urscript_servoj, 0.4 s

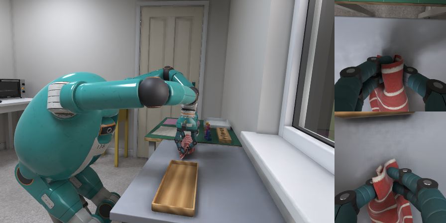R joints 126 40 -83 92 -81 85 79, 496 15 40, -3 -1 -100, -100 0 3, 0, tips 0 -10 145, 12 3 147, -12 7 145. L joints 142 75 -113 112 -72 70 58, 490 211 40, -4 0 -100, 100 0 -4, 3, tips 0 15 146, 12 -5 147, -12 -5 147. Torso joints 303. Base. Camera 581 -887 335, -18 97 -14, 98 19 5
servoj([2.2056, 0.6905, -1.4428, 1.6061, -1.4064, 1.4898, 1.3864]) # right
rq_move(255) # right
set_thumb([0.000, -0.010, 0.145]) # right
set_index([0.012, 0.003, 0.147]) # right
set_middle([-0.012, 0.007, 0.145]) # right
servoj([2.4772, 1.3039, -1.9684, 1.9467, -1.2587, 1.2199, 1.0077]) # left
rq_move(250) # left
set_thumb([0.000, 0.015, 0.146]) # left
set_index([0.012, -0.005, 0.147]) # left
set_middle([-0.012, -0.005, 0.147]) # left
set_torso([0.303])
set_base([0.000, 0.000, 0.0000])

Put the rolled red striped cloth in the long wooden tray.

servoj([2.2154, 0.6933, -1.4355, 1.6049, -1.3957, 1.5009, 1.3854]) # right
set_thumb([0.000, 0.006, 0.137]) # right
set_index([0.012, -0.012, 0.139]) # right
set_middle([-0.012, 0.000, 0.141]) # right
servoj([2.4882, 1.3086, -1.9600, 1.9453, -1.2480, 1.2369, 1.0064]) # left
rq_move(255) # left
set_thumb([0.000, -0.004, 0.138]) # left
set_index([0.012, 0.009, 0.140]) # left
set_middle([-0.012, 0.008, 0.141]) # left
set_base([0.000, 0.000, 0.0002])
